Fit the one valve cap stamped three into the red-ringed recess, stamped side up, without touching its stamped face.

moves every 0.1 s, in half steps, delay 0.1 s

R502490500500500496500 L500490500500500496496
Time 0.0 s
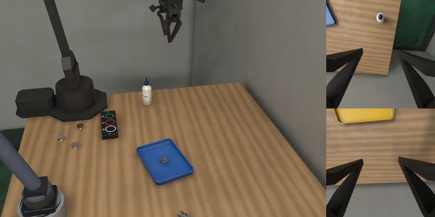C533 R553608274499600500480500598066 L505599498499600500481500598066

L499492488500504494500
L496494470499508490500
L493502442499516486500
L493508413497524482500
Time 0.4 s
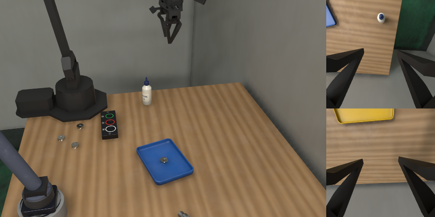C533 R553608274499600500480500598066 L505600496499600500483500599062

L494514389495532480500
L497522374495536478500
L500534364495540480500
L500546360495540482500
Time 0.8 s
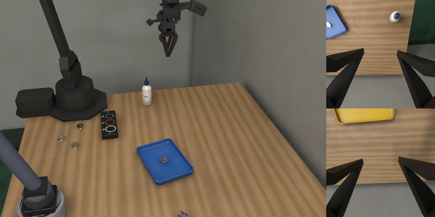C533 R553608274499600500480500598066 L505605479506600498499502600062

L500550360495542482500
L500552360495542482500
L502554362495542484500
L500558362497542484500
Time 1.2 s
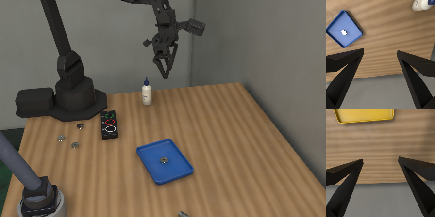C533 R553608274499600500480500598066 L505613458515599493521504598062

L500562364497542484500
L498568364497542484500
L498574366495542484500
L498578368495542484500
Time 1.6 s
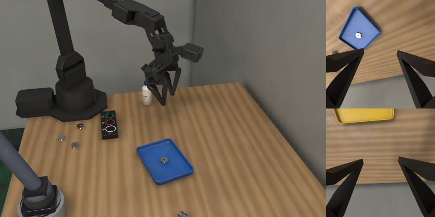C533 R553608274499600500480500598066 L506623437521597487543503590062

L497580382495540486500
L496580398497536486500
L496572424497530490500
L497562446496524492500
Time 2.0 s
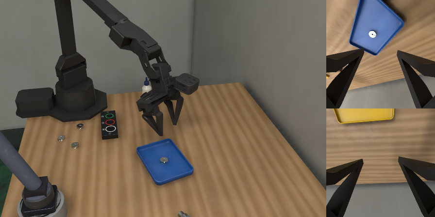C533 R553608274499600500480500598066 L505635420525595480560501580062

L498548468498518494500
L499534482
L501520490498506498500
hold
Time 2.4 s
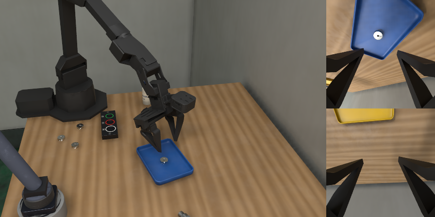C533 R553608274499600500480500598066 L505642415525594477567500574062

hold
hold
L498502498500500498472
L494508498500502498500
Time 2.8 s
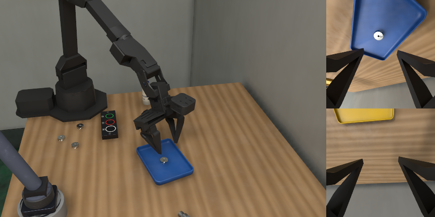C533 R553608274499600500480500598066 L505643414525594477568500573062

L488516495502504496500
L486528493504506498500
L488534493504506498500
L492534494504506498500
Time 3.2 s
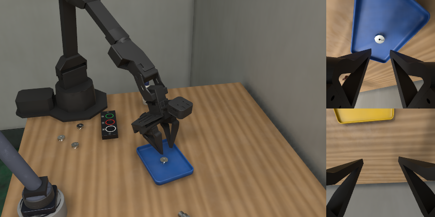C533 R553608274499600500480500598066 L504646414526594477569498572034

L496528496502506498500
L498520498502504498500
L500512498
L500506498
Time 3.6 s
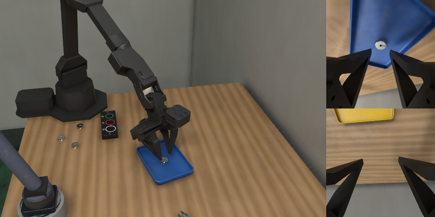C533 R553608274499600500480500598066 L503650413526594478571496570034

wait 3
L500496496
L500494496498502498500
L502492496
hold
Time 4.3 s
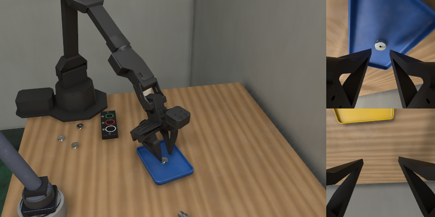C533 R553608274499600500480500598066 L503651413526594479572496570034

hold
L500504498500500500500
L498514502502500502500
L498518502
L498514502502500502500
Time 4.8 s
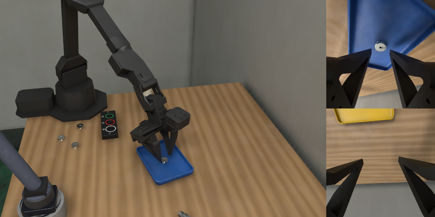C533 R553608274499600500480500598066 L503652414525594479572496569034

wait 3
L500500498
hold
hold
L500496498500500500491
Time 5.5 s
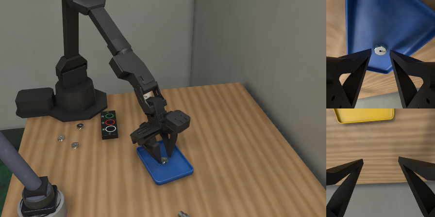C533 R553608274499600500480500598066 L503653414525595480572496569034

L502494498498500498484
L502492498
hold
L502492498498500498495
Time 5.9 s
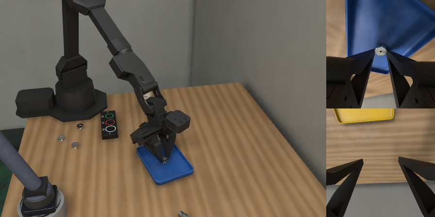C533 R553608274499600500480500598066 L503653414525595480572496569021

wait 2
L504468494496500496500
L502444496494500494500
L487430509496500496500
L470418526496500496500
L447420551498500498500
L426426572500498500500
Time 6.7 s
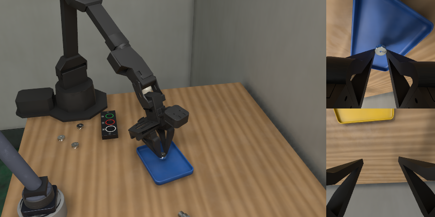C533 R553608274499600500480500598066 L501649416524595481572496569021

L411438585500498502500
L403450591500498502500
L398462594500498502500
L398472596500500502500
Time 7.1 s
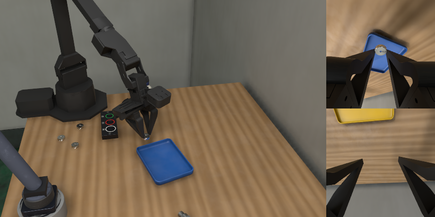C533 R553608274499600500480500598066 L488642428521596484571496570021

L396484596502500502500
L400492594502500502500
L409502587502500502500
L421508576
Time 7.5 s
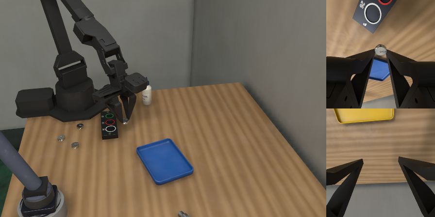C533 R553608274499600500480500598066 L472640443518597486571497570021

L441512557
L458514540
L473516524500500500500
L483516515502500502500
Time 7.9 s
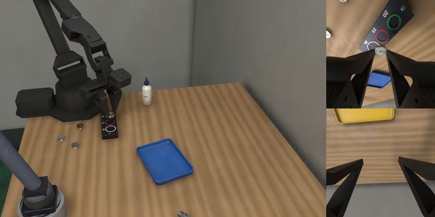C533 R553608274499600500480500598066 L462643454517598487571496570021

hold
L498504502
hold
hold
